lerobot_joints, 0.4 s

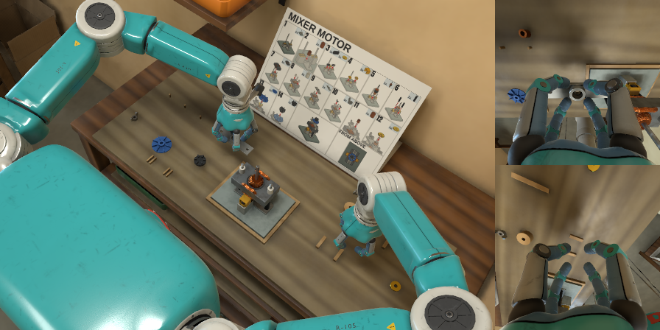R joints 109 73 -111 110 108 -67 -108, 436 -308 122, 0 0 -100, -92 39 0, 32, tips 0 -22 124, 22 0 123, 0 23 123, -23 0 123. L joints 102 35 -90 87 -74 77 26, 472 63 122, 0 -1 -100, 72 -70 1, 31, tips 0 21 122, 24 0 123, 0 -23 122, -23 0 123. Torso joints 439. Base. Camera -55 -352 1034, 45 31 -84, 64 -77 6
{"right_j1.pos": 108.7, "right_j2.pos": 73.4, "right_j3.pos": -111.2, "right_j4.pos": 110.3, "right_j5.pos": 107.7, "right_j6.pos": -67.1, "right_j7.pos": -108.1, "right_grip.pos": 25, "right_thumb_x.pos": 0.0, "right_thumb_y.pos": -22.5, "right_thumb_z.pos": 123.6, "right_index_x.pos": 22.3, "right_index_y.pos": 0.0, "right_index_z.pos": 122.7, "right_middle_x.pos": 0.0, "right_middle_y.pos": 22.9, "right_middle_z.pos": 122.9, "right_ring_x.pos": -22.7, "right_ring_y.pos": 0.0, "right_ring_z.pos": 122.8, "left_j1.pos": 101.8, "left_j2.pos": 34.7, "left_j3.pos": -89.9, "left_j4.pos": 87.2, "left_j5.pos": -74.4, "left_j6.pos": 77.1, "left_j7.pos": 25.8, "left_grip.pos": 24, "left_thumb_x.pos": 0.0, "left_thumb_y.pos": 21.4, "left_thumb_z.pos": 122.1, "left_index_x.pos": 23.9, "left_index_y.pos": 0.0, "left_index_z.pos": 122.5, "left_middle_x.pos": 0.0, "left_middle_y.pos": -22.9, "left_middle_z.pos": 122.3, "left_ring_x.pos": -22.9, "left_ring_y.pos": 0.0, "left_ring_z.pos": 122.5, "t1.pos": 438.9, "forward.pos": 0.0, "left.pos": 0.0, "turn_left.pos": 0.0}

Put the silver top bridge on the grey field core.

{"right_j1.pos": 108.7, "right_j2.pos": 73.4, "right_j3.pos": -111.3, "right_j4.pos": 110.3, "right_j5.pos": 107.7, "right_j6.pos": -67.1, "right_j7.pos": -108.1, "right_grip.pos": 26, "right_thumb_x.pos": 0.0, "right_thumb_y.pos": -22.6, "right_thumb_z.pos": 123.6, "right_index_x.pos": 22.2, "right_index_y.pos": 0.0, "right_index_z.pos": 122.7, "right_middle_x.pos": 0.0, "right_middle_y.pos": 23.0, "right_middle_z.pos": 122.8, "right_ring_x.pos": -22.8, "right_ring_y.pos": 0.0, "right_ring_z.pos": 122.8, "left_j1.pos": 109.5, "left_j2.pos": 29.5, "left_j3.pos": -85.2, "left_j4.pos": 83.8, "left_j5.pos": -68.6, "left_j6.pos": 83.7, "left_j7.pos": 29.7, "left_grip.pos": 13, "left_thumb_x.pos": 0.0, "left_thumb_y.pos": 9.9, "left_thumb_z.pos": 116.6, "left_index_x.pos": 6.9, "left_index_y.pos": 0.0, "left_index_z.pos": 114.6, "left_middle_x.pos": 0.0, "left_middle_y.pos": -6.9, "left_middle_z.pos": 114.4, "left_ring_x.pos": -5.9, "left_ring_y.pos": 0.0, "left_ring_z.pos": 114.6, "t1.pos": 438.9, "forward.pos": 0.0, "left.pos": 0.0, "turn_left.pos": 0.0}
